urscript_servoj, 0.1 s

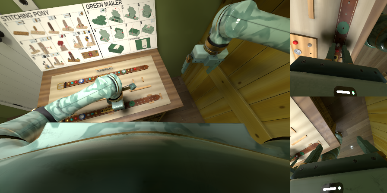R joints 87 55 -86 118 121 -110 98, 409 -240 1028, -1 0 -100, 0 -100 0, 110. L joints 30 33 -59 130 95 -141 53, 284 130 888, 0 0 -100, -96 -27 0, 21. Torso joints 385. Base. Camera 109 0 1398, 40 0 -92, 0 -100 0
servoj([1.5164, 0.9658, -1.4975, 2.0537, 2.1096, -1.9151, 1.7038]) # right
rq_move(0) # right
servoj([0.5254, 0.5754, -1.0288, 2.2660, 1.6665, -2.4572, 0.9236]) # left
rq_move(206) # left
set_torso([0.385])
set_base([0.000, 0.000, 0.0000])

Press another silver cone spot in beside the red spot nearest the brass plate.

servoj([0.5244, 0.5752, -1.0291, 2.2667, 1.6646, -2.4574, 0.9239]) # left
rq_move(254) # left
set_base([0.000, 0.000, 0.0001])
